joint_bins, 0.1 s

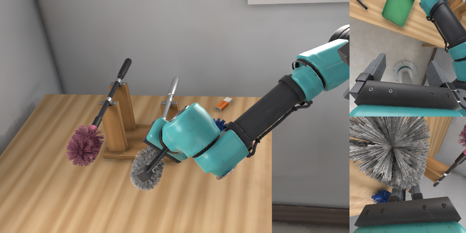R joints -23 79 44 -72 66 -19, 893 -1 928, 50 -53 -68, 77 -9 64, 15. L joints -22 5 126 -43 37 -129, 513 192 1144, 44 -5 -90, 1 -100 7, 94. Camera 729 769 1575, 12 -80 -59, -99 -7 -10

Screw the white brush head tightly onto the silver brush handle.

130 123 145 106 123 156 0 128 128 128 128 128 128 255
